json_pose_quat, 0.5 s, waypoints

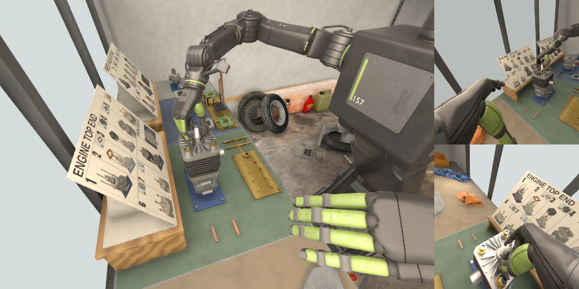R 539 -155 254, -14 23 -96, 87 50 -1, 17, tips 16 24 124, 16 69 125, 6 43 74, -10 40 66, -21 40 59. L 411 231 358, 4 -51 -86, -88 38 -27, 96, tips 7 30 114, 22 -117 119, 4 -118 124, -14 -119 117, -38 -123 85. Base. Camera 610 320 623, -20 -73 -65, -95 30 -4
{"right": {"position": [0.539, -0.155, 0.254], "rotation": [0.118, -0.497, -0.857, -0.065], "gripper": 0.017, "thumb": [0.016, 0.024, 0.124], "index": [0.016, 0.069, 0.125], "middle": [0.006, 0.043, 0.074], "ring": [-0.010, 0.040, 0.066], "little": [-0.021, 0.040, 0.059]}, "left": {"position": [0.411, 0.231, 0.358], "rotation": [0.120, 0.503, -0.823, 0.235], "gripper": 0.096, "thumb": [0.007, 0.030, 0.114], "index": [0.022, -0.117, 0.119], "middle": [0.004, -0.118, 0.124], "ring": [-0.014, -0.119, 0.117], "little": [-0.038, -0.123, 0.085]}, "base": [0.000, 0.000, 0.000]}

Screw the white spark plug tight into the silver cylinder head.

{"right": {"position": [0.539, -0.156, 0.253], "rotation": [0.119, -0.497, -0.857, -0.064], "gripper": 0.008, "thumb": [0.015, 0.032, 0.124], "index": [0.015, 0.065, 0.125], "little": [-0.022, 0.040, 0.058]}, "left": {"position": [0.411, 0.230, 0.358], "thumb": [0.008, 0.030, 0.114], "ring": [-0.014, -0.120, 0.117], "little": [-0.037, -0.124, 0.085]}}
